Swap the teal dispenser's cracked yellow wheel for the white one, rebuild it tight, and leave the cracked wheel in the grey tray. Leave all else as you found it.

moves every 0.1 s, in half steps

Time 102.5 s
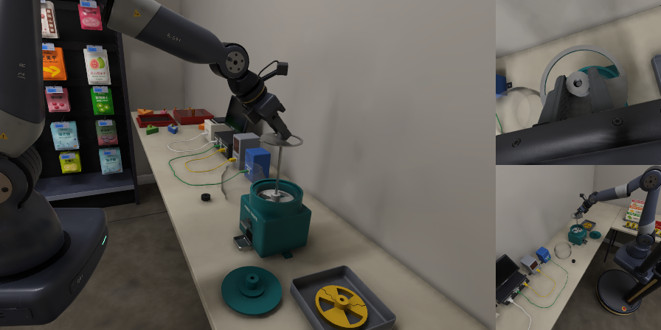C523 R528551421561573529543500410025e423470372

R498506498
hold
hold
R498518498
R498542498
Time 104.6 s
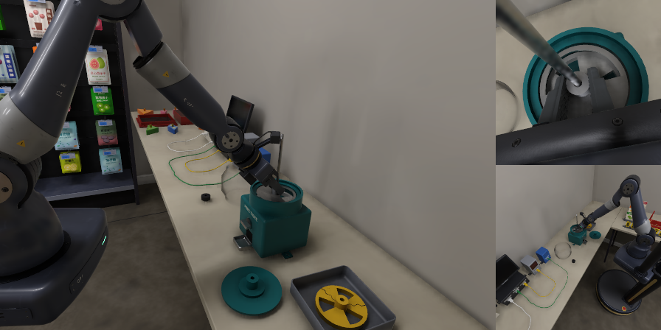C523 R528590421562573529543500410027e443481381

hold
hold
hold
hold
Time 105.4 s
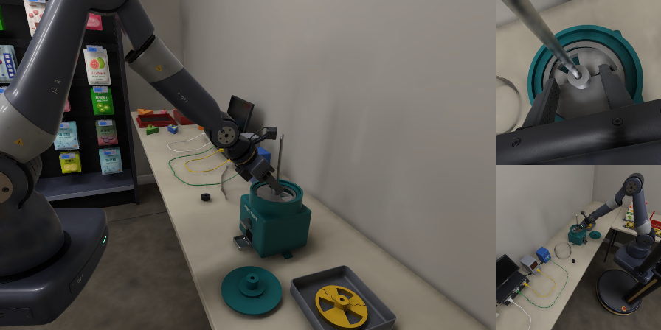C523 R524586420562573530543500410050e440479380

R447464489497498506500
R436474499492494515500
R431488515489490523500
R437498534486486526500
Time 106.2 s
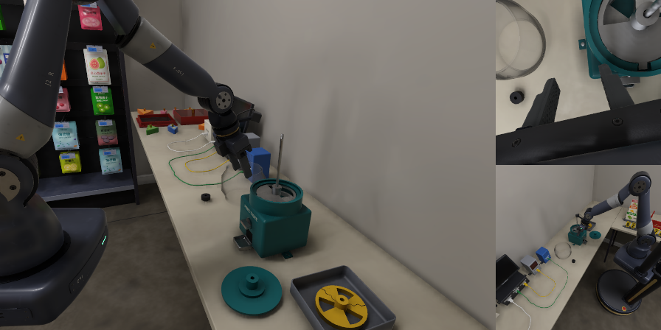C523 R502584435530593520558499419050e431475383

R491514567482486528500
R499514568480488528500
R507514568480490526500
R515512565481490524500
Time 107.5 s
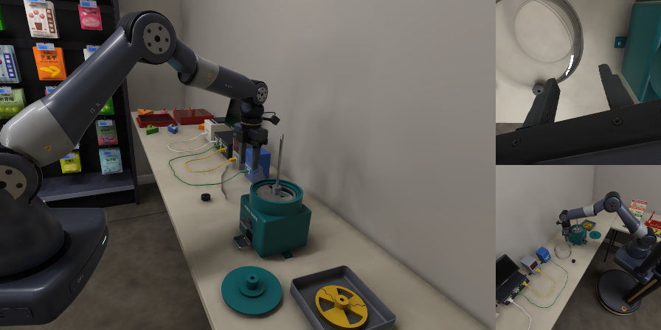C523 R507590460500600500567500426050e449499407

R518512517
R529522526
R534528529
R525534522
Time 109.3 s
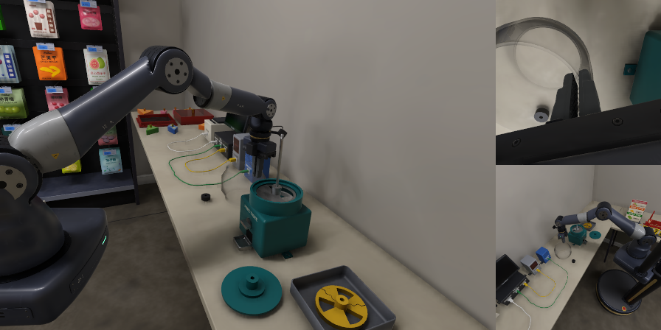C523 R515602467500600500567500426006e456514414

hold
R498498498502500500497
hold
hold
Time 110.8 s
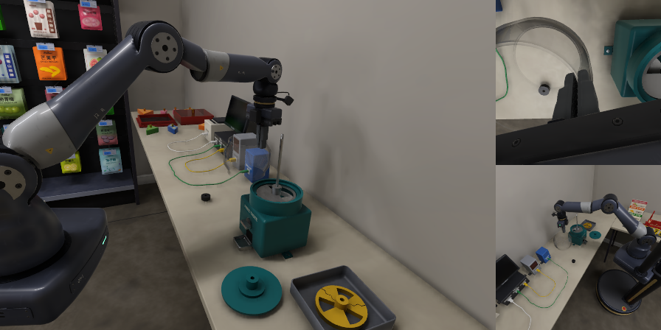C523 R517571461501600499565499424003e452502407

R507398465500506500500
R509398461498506498500
R510400457498508498500
R510400455500508500500
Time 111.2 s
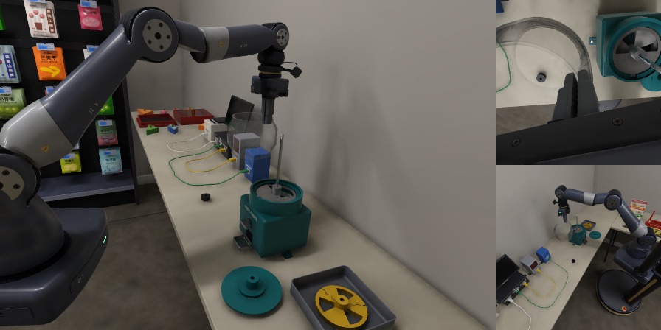C523 R519549453502600498561497421003e451497402

R511402449500508500500
R513406447500510498500
R516410444505512491500
R519416438508512483500
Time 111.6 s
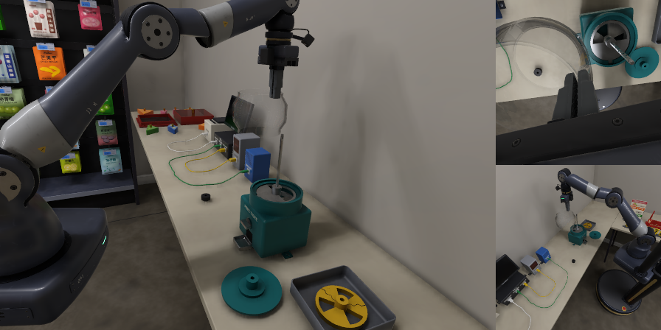C523 R523529442504600499554497416003e452495397

R520422426509514481500
R523436418508514485500
R527462409505516491500
R525494407500518498500
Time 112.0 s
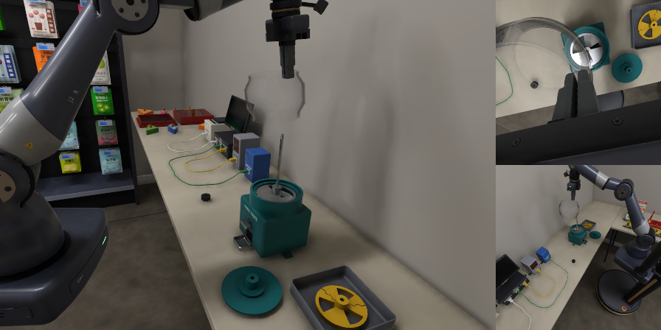C523 R528516424516599503544496410003e447485385

R520532412495518507500
R515562423492516515500
R508582445491512519500
R500590468494506517500
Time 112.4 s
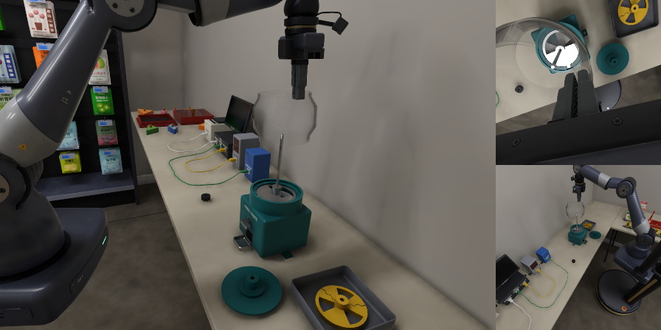C523 R532528408507600496534494406003e450486380

R498590484496502512500
R497584495
R496582499
R496576499
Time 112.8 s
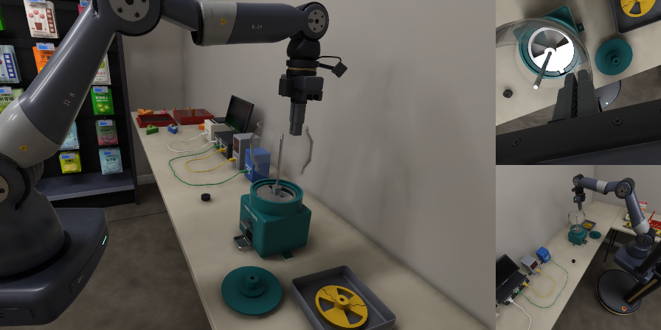C523 R532548406502600494534494406003e451487380

R496562497
R496542497
R498520498
hold
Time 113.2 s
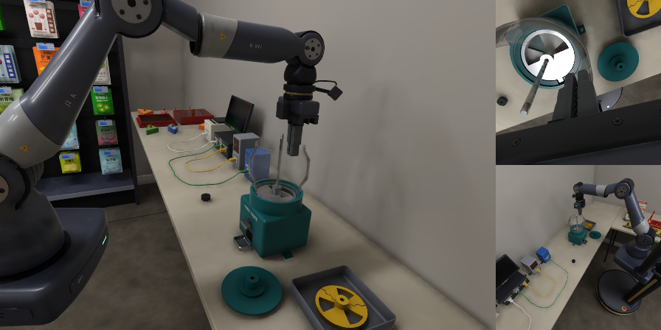C523 R532559406502600494534494406003e452487380

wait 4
R496496497
hold
hold
hold
R496500499
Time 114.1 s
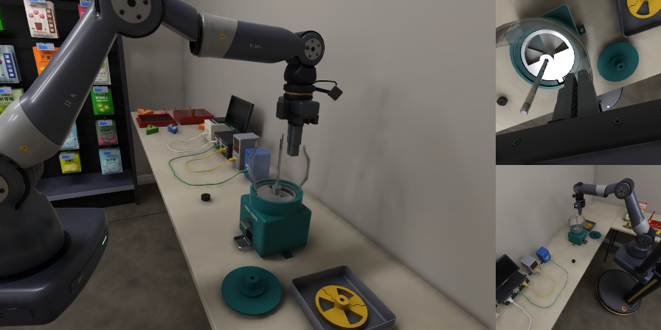C523 R532559406502600494534494406003e452487380

R496504497
R498506498
R498504498
R498504500
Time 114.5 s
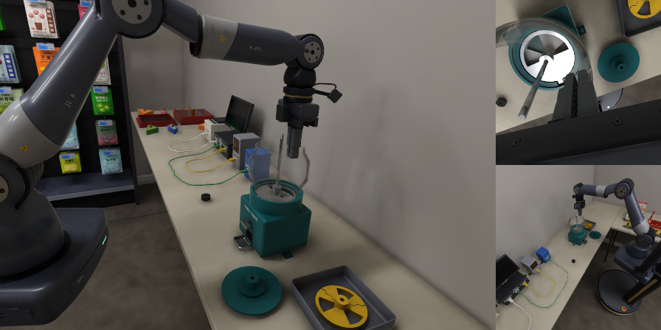C523 R532560406502600494534494406003e452487380

R495500503
R495500507
R495498507502498500500
R495500503
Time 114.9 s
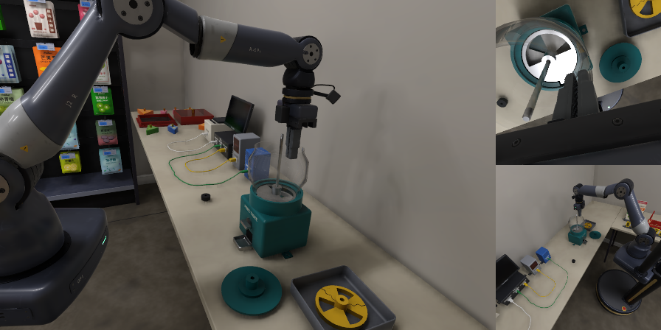C523 R531561408502600494534494406003e452488381

R496502499504500501500
R498504498506500501500
R499504494508500503500
R499504494508502503500
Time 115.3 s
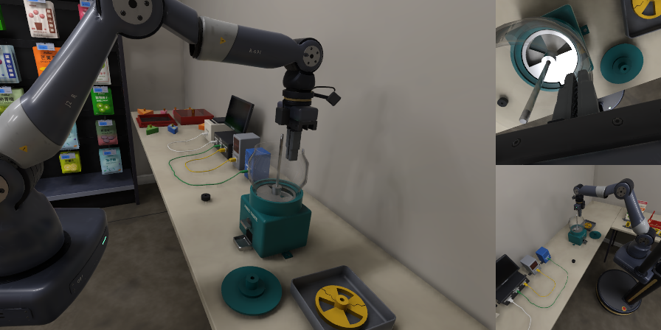C523 R531562407501600496534496406003e453488380

R499504492508502501500
R499504492506502501500
R499504492506502503500
R499502494
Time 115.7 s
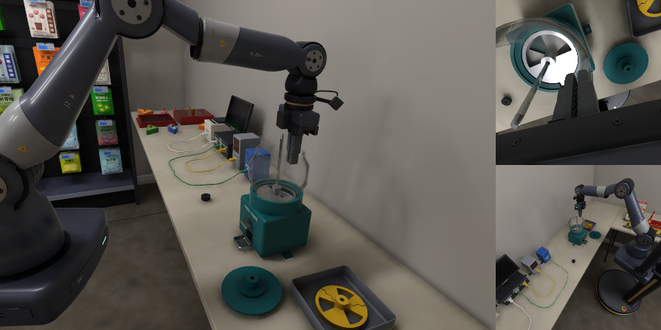C523 R532564406500600501533501406003e453488379

hold
hold
R496498497500500498540
R498498498500500498540
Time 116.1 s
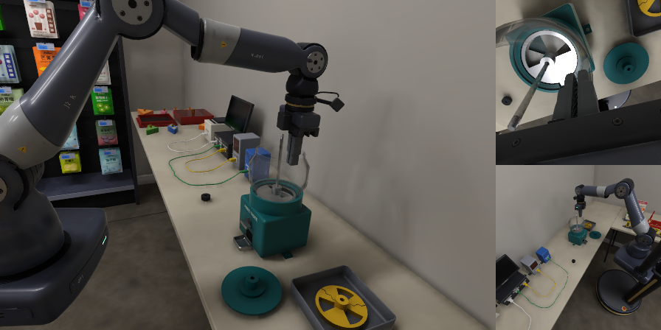C523 R532564406500600501533501406005e453488378

R498496498502500500540
R498498498502500502536
hold
hold
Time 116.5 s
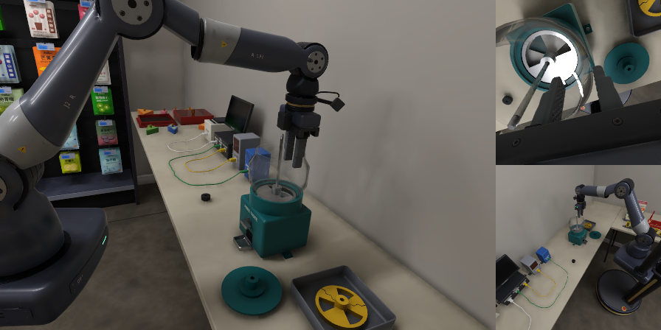C523 R532564405499600501533502406041e454488378

hold
hold
hold
R496486497
R496470497
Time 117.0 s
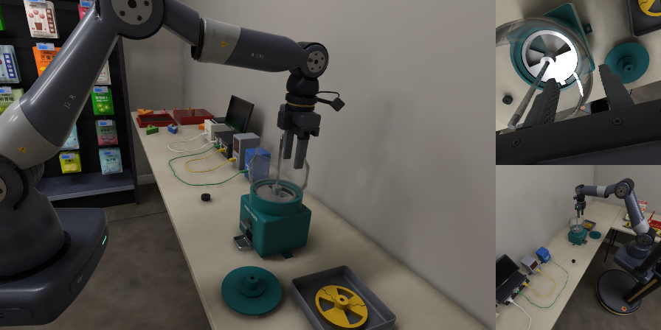C523 R532563405499600501533502406050e453488378

R491462489
R485466476500502500500
R472484454500500500500
R459506432500494498500
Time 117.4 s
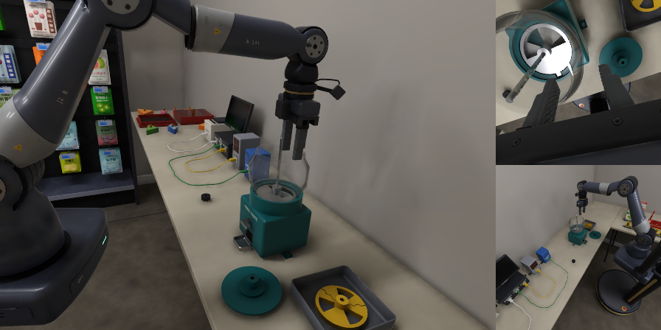C523 R529557400499600501532502405050e449484375

R454532423500490498500
R458556425498486500500
R463574434498484500500
R466582443498482500500
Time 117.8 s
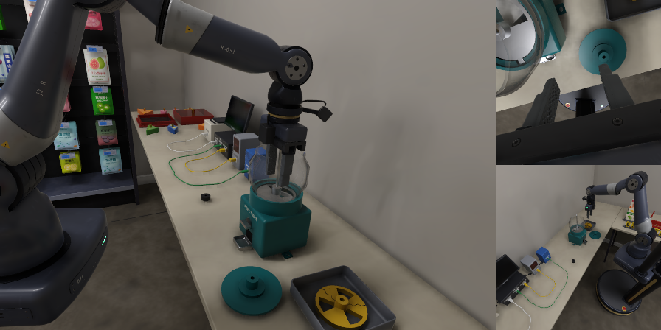C523 R520568385500600501542501409050e443478369

R471586449500482500500
R474590454500480500500
R476596458498480500500
R479594465498480500500
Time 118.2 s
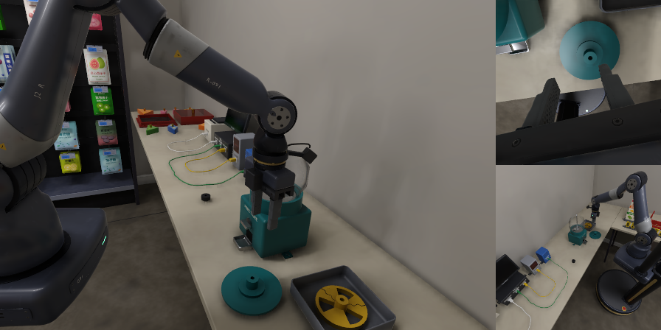C523 R514589375500600500555501416050e446480366

R480592469500482498500
R483588473500484498500
R489572480500490500500
R493552489500496500500
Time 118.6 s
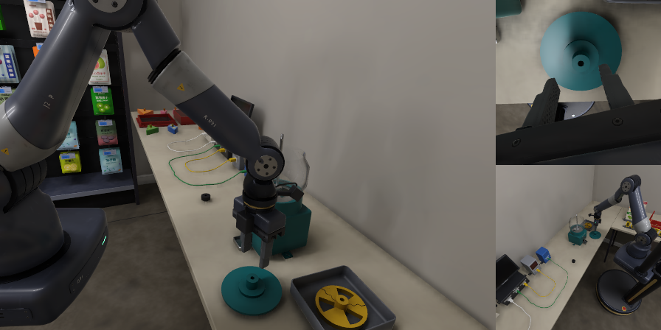C523 R511608370500600501564501423050e455486364

R497526495
R496508497
hold
hold
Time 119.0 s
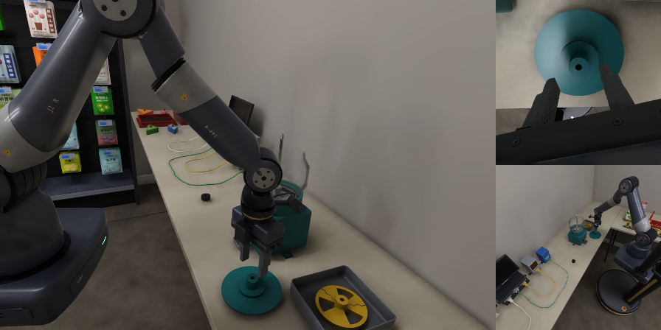C523 R510611369500600501564500424050e456488364

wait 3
R500500500
hold
hold
R498514500
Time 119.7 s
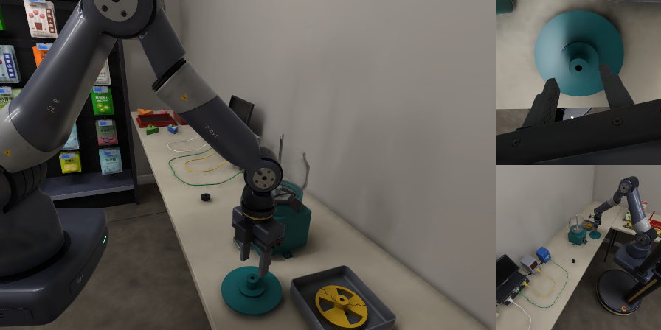C523 R511611369500600501564500424050e457488364

R498530500
R498540500
R498542498
R500538498
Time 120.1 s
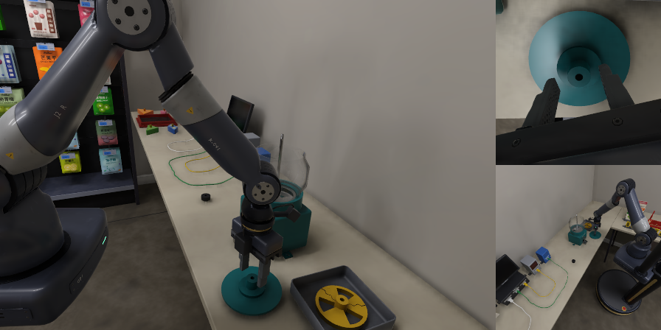C523 R511620369500600501565501424050e461492365

R500530500
R498516500
hold
hold
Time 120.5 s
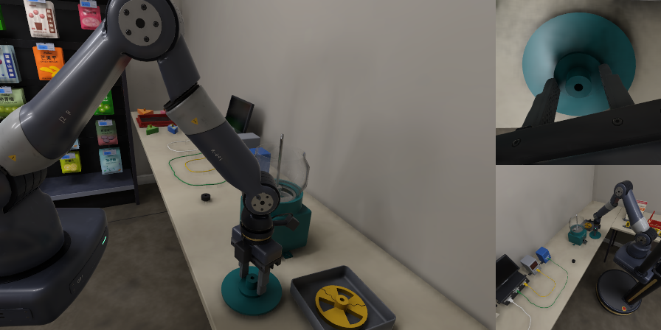C523 R511624369500600501564500424050e464495365

hold
R498500500498500500469
hold
R498500500500500500500
hold
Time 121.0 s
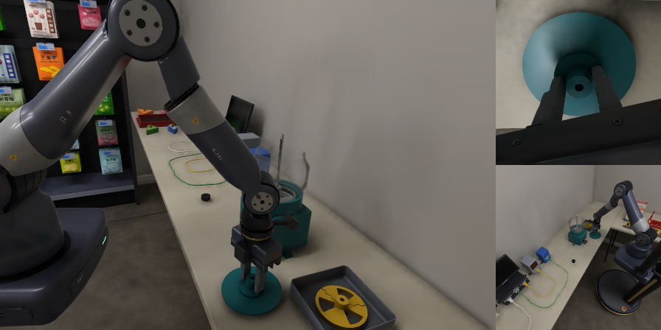C523 R511624369500600500565500424030e464495365

R498498498
hold
hold
R498498500500500500492
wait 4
R498478498
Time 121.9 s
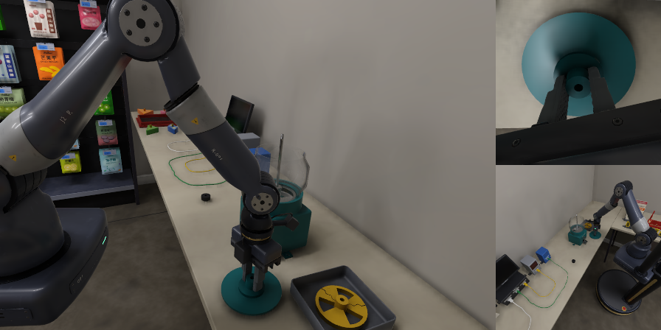C523 R511624369500600500565500424026e464495365

R500454498
R500428500
R500408502
R499396506
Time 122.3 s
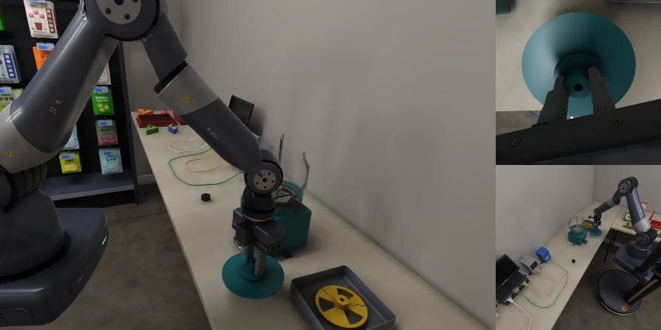C523 R511610369500600500565500424026e456487365

R501392508
R501390510
R502392514
R503396519502498500500
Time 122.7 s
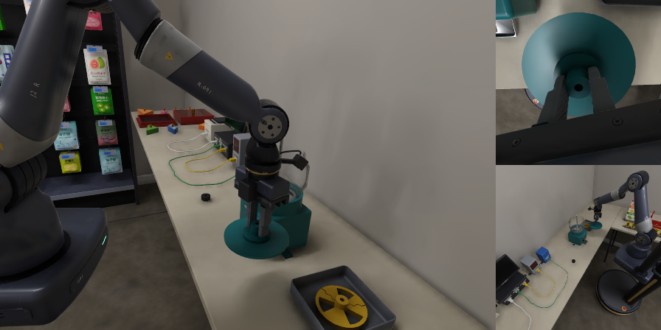C523 R511586372500600500564500424026e443478364

R507396523502496500500
R508396529500496500500
R509400534500494500500
R513402540500492500500
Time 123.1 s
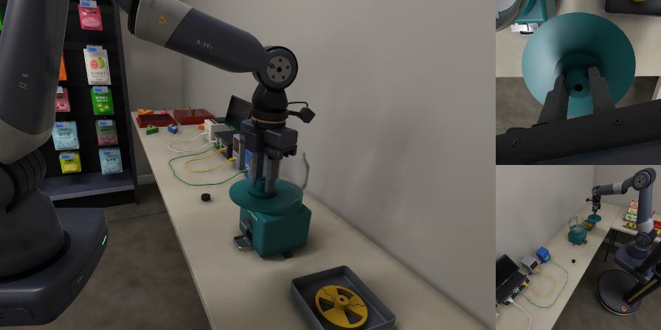C523 R513564378500600500567500426026e436474365

R514406546500492500500
R516412557500490500500
R519418565500488500500
R522432574500488500500
